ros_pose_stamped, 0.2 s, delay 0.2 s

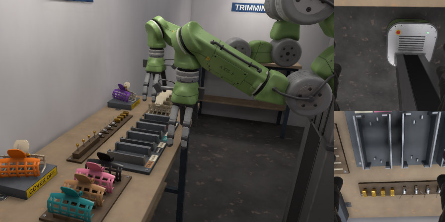R 513 -111 1013, 0 0 -100, 0 100 0, 126, tips 18 -74 147, 18 74 147, -18 74 147, -18 -74 147. L 324 210 1012, 0 0 -100, 0 -100 0, 126, tips 18 74 147, 18 -74 147, -18 -74 147, -18 74 147. Base. Camera 191 897 1333, 24 -90 -35, -96 -27 4
right_pose: {position: {x: 0.5135, y: -0.1110, z: 1.0130}, orientation: {x: 0.000, y: 1.000, z: -0.001, w: 0.001}}
right_gripper: {position: 0.1261}
right_thumb: {thumb_x: 0.0184, thumb_y: -0.0738, thumb_z: 0.1467}
right_index: {index_x: 0.0184, index_y: 0.0736, index_z: 0.1467}
right_middle: {middle_x: -0.0184, middle_y: 0.0736, middle_z: 0.1467}
right_ring: {ring_x: -0.0184, ring_y: -0.0736, ring_z: 0.1467}
left_pose: {position: {x: 0.3239, y: 0.2105, z: 1.0121}, orientation: {x: 1.000, y: 0.000, z: 0.001, w: 0.001}}
left_gripper: {position: 0.1261}
left_thumb: {thumb_x: 0.0184, thumb_y: 0.0740, thumb_z: 0.1466}
left_index: {index_x: 0.0184, index_y: -0.0741, index_z: 0.1465}
left_middle: {middle_x: -0.0184, middle_y: -0.0741, middle_z: 0.1465}
left_ring: {ring_x: -0.0184, ring_y: 0.0741, ring_z: 0.1465}
base: {forward: 0.0000, left: 0.0000, turn_left: 0.000}

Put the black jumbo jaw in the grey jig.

right_pose: {position: {x: 0.5181, y: -0.1131, z: 1.0105}, orientation: {x: 0.000, y: 1.000, z: 0.000, w: -0.001}}
left_pose: {position: {x: 0.3286, y: 0.2084, z: 1.0112}, orientation: {x: 1.000, y: 0.000, z: -0.001, w: 0.000}}
base: {forward: 0.0004, left: -0.0004, turn_left: 0.000}
